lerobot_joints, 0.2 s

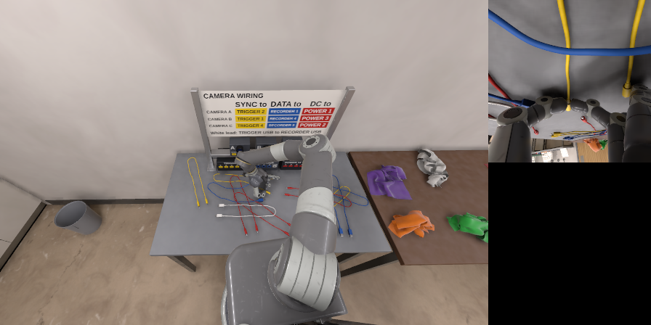R joints 31 89 50 89 -119 97 72, 541 -65 9, -24 -44 -86, 74 -66 13, 4, tips 0 -16 158, 30 113 167, 0 11 160, -30 109 169. Torso joints 926. Base. Camera 15 146 989, 61 -9 -79, -14 -99 0
{"j1.pos": 31.1, "j2.pos": 88.6, "j3.pos": 50.4, "j4.pos": 88.9, "j5.pos": -119.2, "j6.pos": 96.9, "j7.pos": 71.6, "grip.pos": 3, "thumb_x.pos": 0.0, "thumb_y.pos": -16.2, "thumb_z.pos": 158.4, "index_x.pos": 30.3, "index_y.pos": 113.2, "index_z.pos": 166.6, "middle_x.pos": 0.0, "middle_y.pos": 11.0, "middle_z.pos": 160.4, "ring_x.pos": -30.3, "ring_y.pos": 109.1, "ring_z.pos": 169.4, "t1.pos": 926.0, "forward.pos": 0.0, "left.pos": 0.0, "turn_left.pos": 0.0}

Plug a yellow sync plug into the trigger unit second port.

{"j1.pos": 31.1, "j2.pos": 88.7, "j3.pos": 50.4, "j4.pos": 88.7, "j5.pos": -118.9, "j6.pos": 97.0, "j7.pos": 71.2, "grip.pos": 0, "thumb_x.pos": 0.0, "thumb_y.pos": -2.6, "thumb_z.pos": 149.7, "index_x.pos": 30.3, "index_y.pos": 125.3, "index_z.pos": 156.6, "middle_x.pos": 0.0, "middle_y.pos": -10.4, "middle_z.pos": 146.0, "ring_x.pos": -30.3, "ring_y.pos": 119.0, "ring_z.pos": 162.0, "t1.pos": 925.9, "forward.pos": 0.2, "left.pos": 0.0, "turn_left.pos": 0.0}
